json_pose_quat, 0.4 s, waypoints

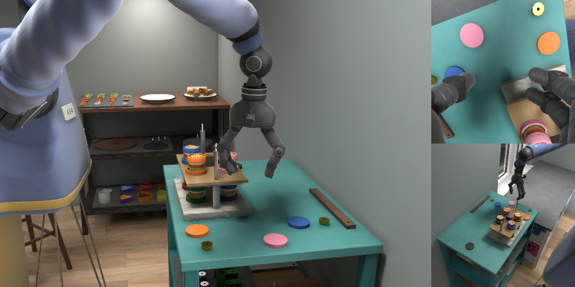R 635 -262 172, -3 2 -100, -95 30 4, 71, tips 0 -50 176, 15 43 174, -15 43 175. Base. Camera 454 -1282 530, 9 96 -27, 100 -9 0
{"arm": {"position": [0.635, -0.262, 0.172], "rotation": [0.009, 0.590, -0.807, -0.017], "gripper": 0.071, "thumb": [0.000, -0.050, 0.176], "index": [0.015, 0.043, 0.174], "middle": [-0.015, 0.043, 0.175]}, "base": [0.000, 0.000, 0.000]}

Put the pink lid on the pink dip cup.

{"arm": {"position": [0.670, -0.308, 0.103], "rotation": [0.009, 0.429, -0.903, -0.021], "gripper": 0.066, "thumb": [0.000, -0.046, 0.175], "index": [0.015, 0.042, 0.175], "middle": [-0.015, 0.043, 0.174]}}
